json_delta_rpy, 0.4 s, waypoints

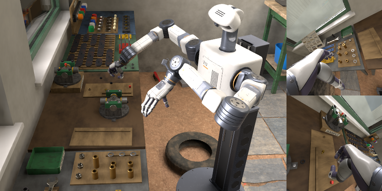R 398 -585 112, -10 -5 -99, 53 -85 -1, 14, tips 17 26 106, 17 67 108, 6 44 74, -10 40 66, -22 39 59. L 475 73 300, 0 0 -100, -100 0 0, 96, tips 15 12 123, 21 -106 124, 4 -106 125, -13 -107 122, -28 -104 102. Base. Camera 1047 1093 1085, -38 -76 -52, -90 44 1

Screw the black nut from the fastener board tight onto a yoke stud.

{"right": {"position": {"x": -5.3, "y": -60.7, "z": -33.5}, "rotation": {"roll": -1.7, "pitch": 2.3, "yaw": -25.6}, "grip": 0.14, "thumb": {"thumb_x": 0.0, "thumb_y": 0.1, "thumb_z": 0.0}, "index": {"index_x": -0.1, "index_y": -0.2, "index_z": 0.0}, "middle": {"middle_x": 0.0, "middle_y": 0.0, "middle_z": -0.2}, "ring": {"ring_x": 0.0, "ring_y": -0.1, "ring_z": 0.0}, "little": {"little_x": 0.2, "little_y": 0.0, "little_z": 0.1}}, "left": {"position": {"x": 0.1, "y": 0.0, "z": -0.1}}, "base": {"forward": -0.1, "left": 0.0, "turn_left": 0.0}}
